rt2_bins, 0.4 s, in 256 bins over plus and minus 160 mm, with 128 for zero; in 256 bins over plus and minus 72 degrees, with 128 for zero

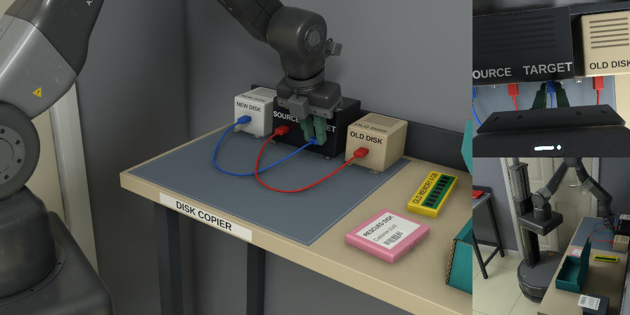R 653 73 47, 34 12 -93, 33 -94 0, 17. Camera -3 -680 454, 49 77 -42, 85 -53 0

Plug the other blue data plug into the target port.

0 132 129 129 128 128 128 255
